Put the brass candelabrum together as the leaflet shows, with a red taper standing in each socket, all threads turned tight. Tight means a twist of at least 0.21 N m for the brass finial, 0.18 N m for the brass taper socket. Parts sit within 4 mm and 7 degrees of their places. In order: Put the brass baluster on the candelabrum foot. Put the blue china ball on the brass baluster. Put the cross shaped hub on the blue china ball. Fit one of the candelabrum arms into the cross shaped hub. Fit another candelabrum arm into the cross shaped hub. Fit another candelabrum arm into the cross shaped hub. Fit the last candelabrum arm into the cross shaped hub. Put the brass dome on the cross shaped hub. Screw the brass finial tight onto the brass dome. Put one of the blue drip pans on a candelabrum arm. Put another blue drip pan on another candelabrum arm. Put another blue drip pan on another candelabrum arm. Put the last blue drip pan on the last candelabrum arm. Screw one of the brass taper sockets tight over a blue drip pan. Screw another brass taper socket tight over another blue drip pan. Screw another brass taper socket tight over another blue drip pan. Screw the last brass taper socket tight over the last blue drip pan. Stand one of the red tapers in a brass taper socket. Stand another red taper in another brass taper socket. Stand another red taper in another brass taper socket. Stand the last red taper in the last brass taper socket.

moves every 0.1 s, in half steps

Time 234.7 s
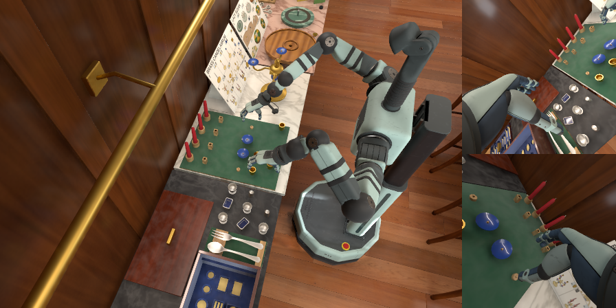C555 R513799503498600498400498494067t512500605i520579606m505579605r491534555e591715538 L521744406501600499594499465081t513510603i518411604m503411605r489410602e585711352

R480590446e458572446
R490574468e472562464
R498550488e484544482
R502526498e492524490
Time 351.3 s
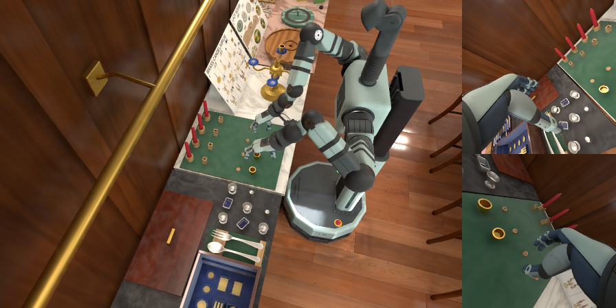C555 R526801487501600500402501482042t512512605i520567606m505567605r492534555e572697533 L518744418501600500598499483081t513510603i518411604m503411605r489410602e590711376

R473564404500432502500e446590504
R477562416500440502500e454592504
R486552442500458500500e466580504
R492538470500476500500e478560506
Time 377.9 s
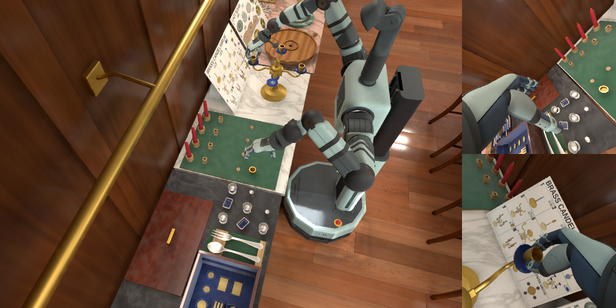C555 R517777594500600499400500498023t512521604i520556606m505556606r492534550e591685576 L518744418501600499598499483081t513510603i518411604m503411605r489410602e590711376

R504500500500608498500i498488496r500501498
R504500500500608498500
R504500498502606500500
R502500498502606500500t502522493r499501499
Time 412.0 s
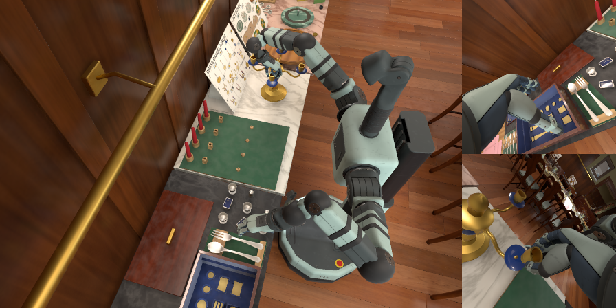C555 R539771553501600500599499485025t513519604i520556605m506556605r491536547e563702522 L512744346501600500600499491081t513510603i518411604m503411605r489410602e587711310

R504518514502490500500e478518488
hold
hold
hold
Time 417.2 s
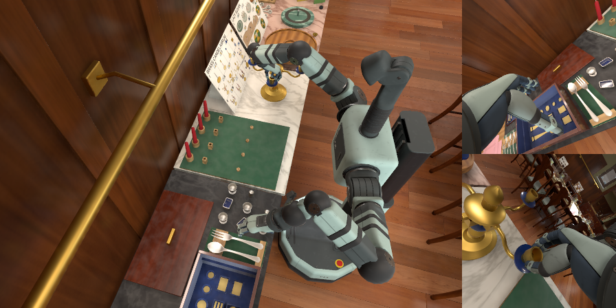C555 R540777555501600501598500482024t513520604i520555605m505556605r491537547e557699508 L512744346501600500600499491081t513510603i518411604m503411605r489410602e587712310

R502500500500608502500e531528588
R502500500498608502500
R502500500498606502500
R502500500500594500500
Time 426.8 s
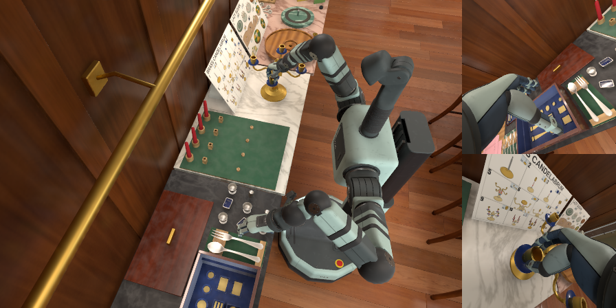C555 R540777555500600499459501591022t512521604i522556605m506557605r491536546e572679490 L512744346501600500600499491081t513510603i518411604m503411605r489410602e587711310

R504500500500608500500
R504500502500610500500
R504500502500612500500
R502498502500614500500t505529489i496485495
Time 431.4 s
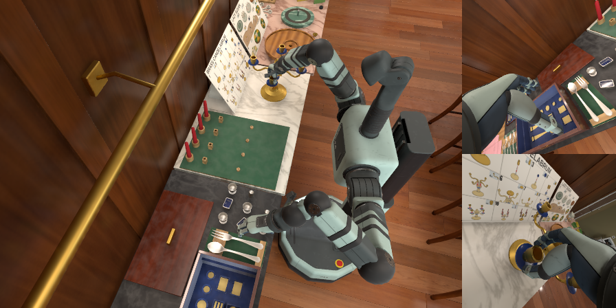C555 R540777555501600500464501593043t513512604i520567605m506567605r491533555e571679487 L512745346501600500600499491081t513510603i518411604m503411605r489410602e587711311

R502500504498392502500e512502564
R500500502500392500500e519506586
R500500502500392500500
R502498504498390502500
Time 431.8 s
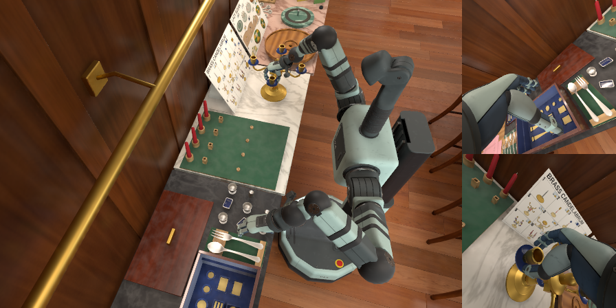C555 R539777554501600500408501538043t513512604i520567605m506567605r491533555e577679505 L511744346501600500600499491081t513510603i518411604m503411605r489410602e587711310

R504500504498388502500
R504500502500386500500
R502502502500386500500
R500502500500386500500
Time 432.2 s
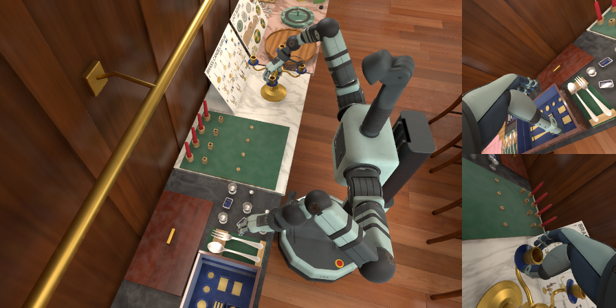C555 R540777555500600500411500455043t513512604i520567605m506567605r491533555e583688526 L512744347501600500600499491081t513510603i518411604m503411605r489410602e587711310

R502500500500388500500e507570572
R504498500500404500500e514562562
R504498500500424500500
R504498500500454500500
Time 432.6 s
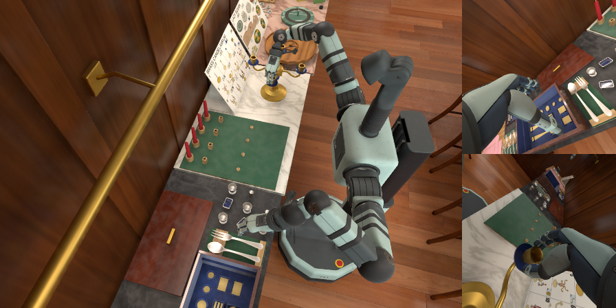C555 R540777555500600500464500407043t513512604i520567605m506567605r491533555e585701539 L512744347501600499600499491081t513510603i518411604m503411605r489410602e587711310

hold
hold
R502498496
R502498498500500500500
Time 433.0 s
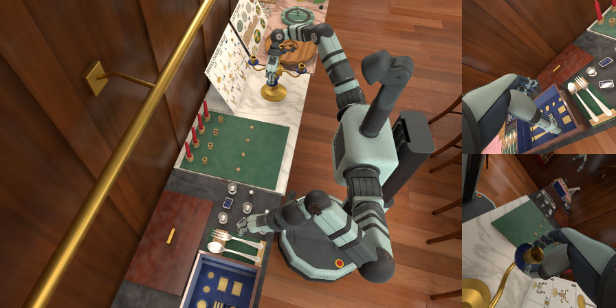C555 R540777555500600500471500404043t513512604i520567605m506567605r491533555e585703540 L512744346501600500600499491081t513510603i518411604m503411605r489410602e587711310

R502498498t500503500i500497500m500497500
R502498498500502500500t500505500i500495500m500495500
Ri500495500m500494500
R502498498500502498500t500504500i500495500m500494500
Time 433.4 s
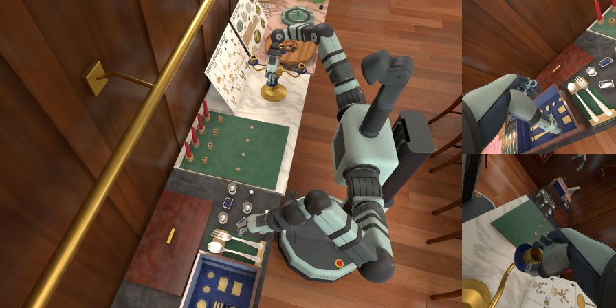C555 R540777555501600500470500405034t513516604i520562605m506561606r491533555e585703540 L512744347501600500600499491081t513510603i518411604m503411605r489410602e587711311

Rt500504500i500494500m500494500
Rt500504500i500494500m500494500
Rt500504500i500494500m500497500
Rt499499500m500500499
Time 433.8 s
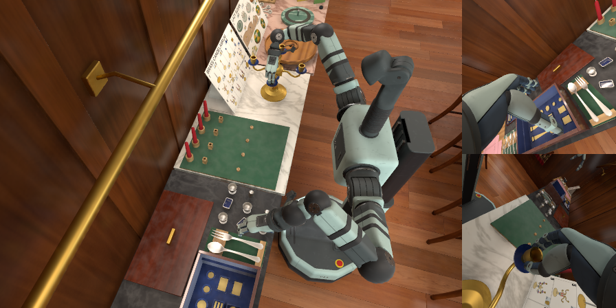C555 R540777555501600500470500405026t513518605i521556606m506558606r491533555e585703540 L512744346501600500600499491081t513510603i518411604m503411605r489410602e587711311

R502500498500510500500t500509498i499495498m499494497
R502500500500534502500t501521494i498491497m499489496r500500498e508472484
R502498500500560502500t502522493i498491497m499489496
R502498498500584500500t503522494i498490497m500489497r500500497
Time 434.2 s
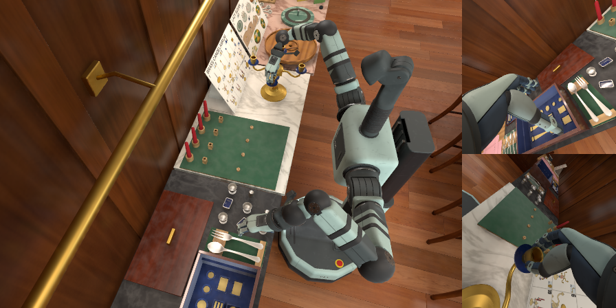C555 R540777555501600499440500420023t512520604i520555605m505556605r491534554e586697536 L512744347501600499600499491081t513510603i518411604m503411605r489410602e587711311

R502498498500600500500i498489497m500489496
R502498498502606500500t503524492i498488496m500488495r500500498
R502498498502608500500t504527490i498487495m499486494r500500498
R502498498500608500500t504530489i498485495m499485494r500500498
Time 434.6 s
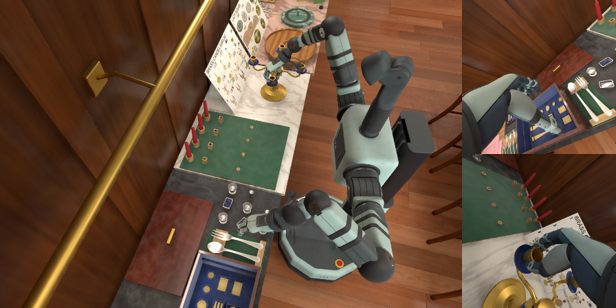C555 R539777555500600499401500488023t512520604i520555605m505556605r491534551e587683523 L512744346501600499600499491081t513510603i518411604m503411605r489410602e587711311

R502498498500606500500r500500498
R502498498500606500500r500501498
R502500498500606500500r500501498
R502500498500604498500
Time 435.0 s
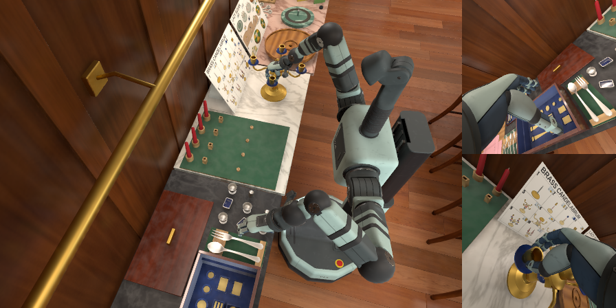C555 R540777555500600499422500563022t512521604i521555605m504556605r491534548e580677503 L512744346501600499600499491081t513510603i518411604m503411605r489410602e587711311

R502500498500604498500
R502500498500606500500r500501499
R502500498500608500500
R502500498500608500500
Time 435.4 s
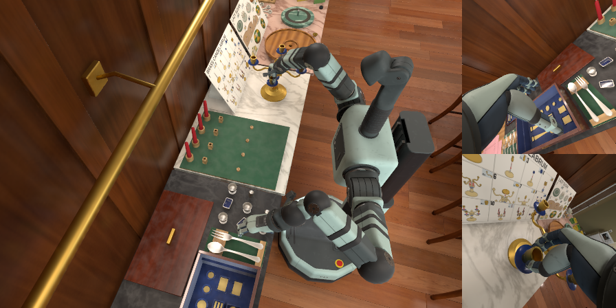C555 R540777555500600500490500600022t512521604i521555605m504556605r491535547e567683482 L511745346501600500600499491081t513510603i518411604m503411605r489410602e587711311

R502500498500600500500
R500498498500572500500
R500498498500548498500
R502500498500538498500t505528489i497484494r500501499
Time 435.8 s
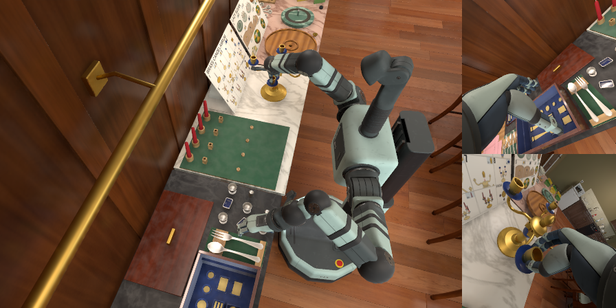C555 R540778555500600501540499592022t512521604i521556605m504556606r491536547e561688480 L512744347501600500600499491081t513510603i518411604m503411605r489410602e587712311

R502500498500534500500e484514508
R500498498498534500500
R500498498498538500500t504525490i497485495m501486494
R500498498500550500500t504528489i496483494m501485493
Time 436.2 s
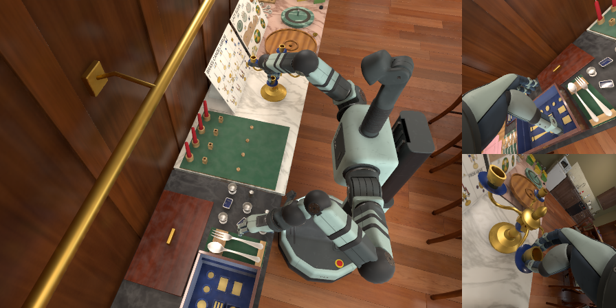C555 R540778555500600501564499576022t513521604i521556605m505556605r491536546e558690483 L512744347501600500600499491081t513510603i518411604m503411605r489410602e587711310

R502498498500552500500
R500498498500530500500
hold
hold
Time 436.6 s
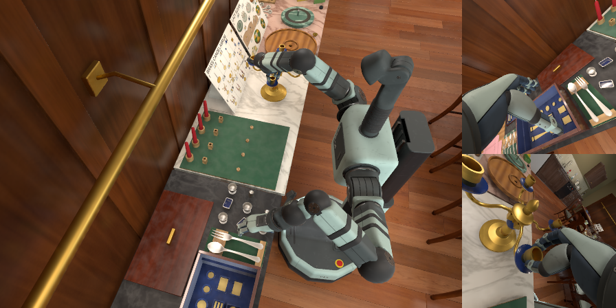C555 R540778555501600501578499563023t513521604i520556605m506556605r491536546e557692487 L512744347501600500600499491081t513510603i518411604m503411605r489410602e587711310

R500498498500508502500t504530487m498484493
R500498498500516502500t504532486i497481493m498483492
R500498498498524500500
R502498498498528500500
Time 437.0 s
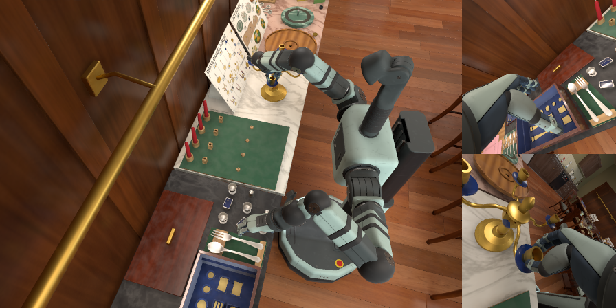C555 R540778555501600501586499551022t514522604i519556606m503556605r491536546e557693489 L512744347501600500600499491081t513510603i518411604m503411605r489410602e587711310

R502498498500530500500
R502498498500530500500
R502498498500532500500
R502498498500532502500
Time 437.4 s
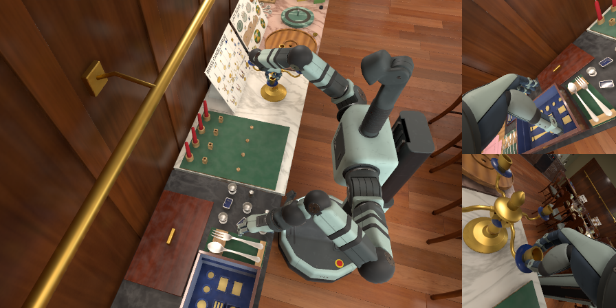C555 R540778555501600501596499529022t514521604i519556606m503556605r491536546e556695495 L512744346501600500600499491081t513510603i518411604m503411605r489410602e587711310

R502498498498530502500t502531487
R502498498498530500500
R500498496500532500500
R500498496500532500500
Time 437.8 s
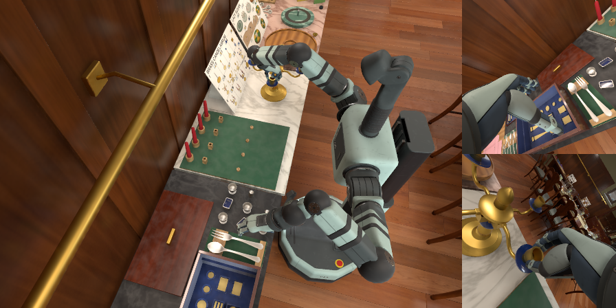C555 R540778556501600501600499506022t512521604i519556605m503556605r491536546e556697501 L512744347501600499600499491081t513510603i518411604m503411605r489410602e587711310

R502498496500532500500
R502498496500530500500
R502498498500492500500
hold
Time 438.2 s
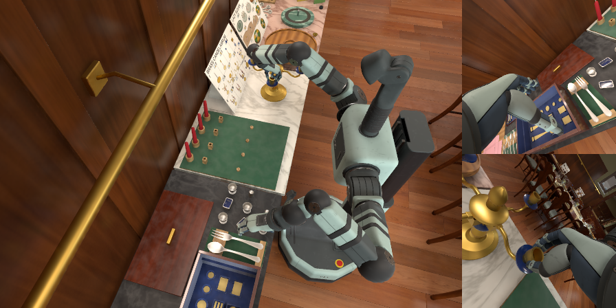C555 R540778556501600501600499500022t512521604i519556605m503556605r491536546e556698504 L512744347501600499600499491081t513510603i518411604m503411605r489410602e587711310

hold
hold
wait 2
Rt502529489i499483494m501485494
Rt503532486i498481493m501483493
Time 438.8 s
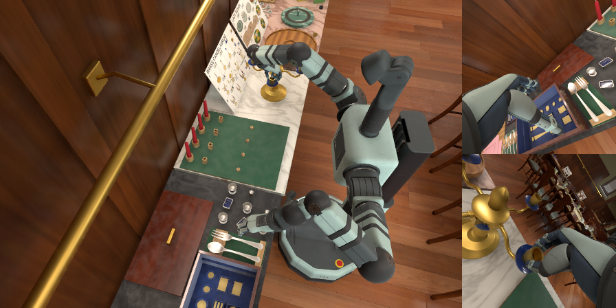C555 R540778556501600501600499501022t512521604i520556605m504556605r491536546e556698503 L512744346501600500600499491081t513510603i518411604m503411605r489410602e587711310

hold
Rt502529489i497483494m501485494
Rt503532486i498481492m500483492
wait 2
R502498500500512500500
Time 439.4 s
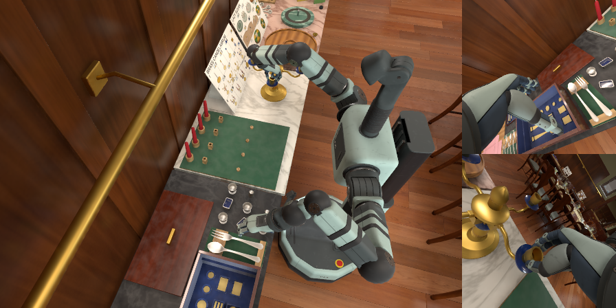C555 R540778555501600501600499499022t512521604i521555605m504556605r491536546e556698503 L512744346501600500600499491081t513510603i518411604m503411605r489410602e587711310

R502498498500526500500
R502498498500532500500t502529488i496483494m501485494
R502498498500532500500t503524491i497486495m501487495
R502498498500520500500t505527489i497484494m500485494
